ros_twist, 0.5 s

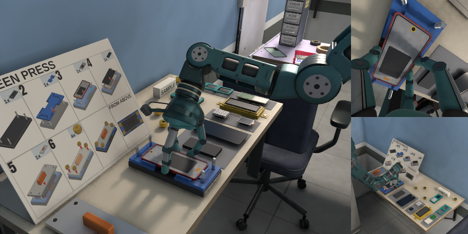R 544 49 877, 1 1 -100, -20 -98 -1, 61, tips 0 -75 154, 18 10 153, -18 10 152. Base. Camera 332 745 1392, 27 -83 -49, -94 -33 3

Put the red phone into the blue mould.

twist: {linear: {x: -0.002, y: -0.004, z: -0.001}, angular: {x: 0.00, y: 0.00, z: 0.00}}
gripper: {position: 0.064}
thumb: {thumb_x: 0.000, thumb_y: -0.045, thumb_z: -0.007}
index: {index_x: 0.016, index_y: 0.009, index_z: 0.006}
middle: {middle_x: -0.017, middle_y: 0.009, middle_z: 0.008}
cmd_vel: {linear: {x: 0.000, y: 0.000}, angular: {z: 0.000}}
